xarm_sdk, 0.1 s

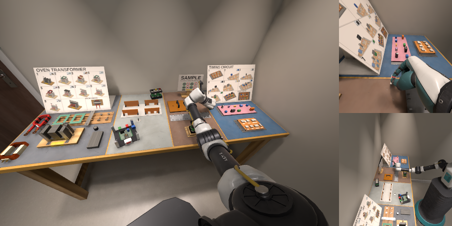R 544 -658 41, 41 -36 -84, -62 -78 4, 0, tips 15 39 124, 16 53 125, 6 44 64, -10 41 57, -22 41 51. Base. Head -30 38. Camera 108 -48 566, 63 -39 -67, -50 -87 4
arm.set_servo_cartesian([544.5, -657.6, 40.5, 177.6, -33.3, -37.1])
arm.set_gripper_position(0)
arm.move_thumb(15.0, 39.3, 123.6)
arm.move_index(16.4, 53.3, 125.0)
arm.move_middle(6.2, 43.9, 64.1)
arm.move_ring(-9.6, 41.0, 57.2)
arm.move_little(-21.6, 40.8, 51.4)
base.move(0.0, 0.0, 0.0)
head.move(-30.0, 38.0)

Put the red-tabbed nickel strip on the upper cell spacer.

arm.set_servo_cartesian([543.1, -631.1, 53.3, 177.6, -33.5, -28.1])
arm.move_thumb(16.1, 49.3, 120.1)
arm.move_index(18.3, 43.5, 121.2)
arm.move_middle(6.2, 45.0, 62.2)
arm.move_ring(-9.7, 41.6, 56.6)
arm.move_little(-21.6, 41.7, 50.5)
base.move(0.1, 0.0, 0.0)
head.move(-29.9, 38.0)
